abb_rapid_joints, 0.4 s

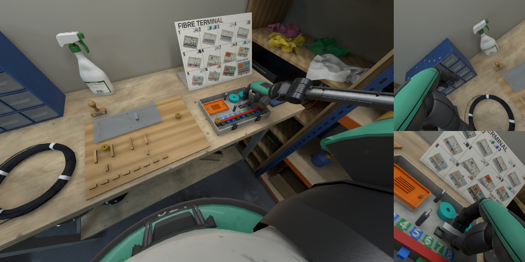R joints 66 95 -88 114 42 -18 44, 472 -401 944, 28 1 -96, 95 15 28, 8, tips 15 35 124, 24 58 125, 6 58 125, -10 43 57, -22 42 52. L joints 93 86 -41 117 89 -105 37, 361 378 1302, 0 -1 -100, -99 -16 0, 96, tips 15 12 123, 21 -106 124, 4 -106 125, -13 -107 122, -28 -104 102. Torso joints 318. Base. Head -18 52. Camera 95 -23 1363, 54 -19 -82, -30 -95 2
T_ROB_R: MoveAbsJ [65.8,94.6,-87.6,114.0,42.2,-18.0,43.7], vmax, fine, tool0;
T_ROB_R: g_MoveTo 8.3;
T_ROB_R: Set_thumb [15.3,34.9,124.4];
T_ROB_R: Set_index [23.6,58.4,125.1];
T_ROB_R: Set_middle [6.1,58.0,125.3];
T_ROB_R: Set_ring [-10.4,42.9,56.5];
T_ROB_R: Set_little [-22.0,42.0,51.7];
T_ROB_L: MoveAbsJ [93.5,85.9,-40.5,116.6,88.9,-105.5,36.6], vmax, fine, tool0;
T_ROB_L: g_MoveTo 96.0;
T_ROB_L: Set_thumb [15.1,12.0,123.1];
T_ROB_L: Set_index [21.1,-105.7,124.2];
T_ROB_L: Set_middle [4.0,-106.2,125.3];
T_ROB_L: Set_ring [-12.5,-106.9,121.5];
T_ROB_L: Set_little [-28.1,-104.4,102.2];
Set_torso [317.8];
Set_base [0.0,0.0,0.0];
Set_head [-17.6,51.9];

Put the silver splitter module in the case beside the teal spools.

T_ROB_R: MoveAbsJ [65.4,93.6,-88.2,112.8,40.3,-18.2,45.5], vmax, fine, tool0;
T_ROB_R: g_MoveTo 0.0;
T_ROB_R: Set_thumb [15.7,40.3,122.8];
T_ROB_R: Set_index [23.6,56.9,124.6];
T_ROB_R: Set_middle [6.0,55.5,124.1];
T_ROB_R: Set_ring [-10.3,41.9,59.5];
T_ROB_R: Set_little [-20.9,41.0,53.7];
Set_base [0.0,-0.1,0.0];
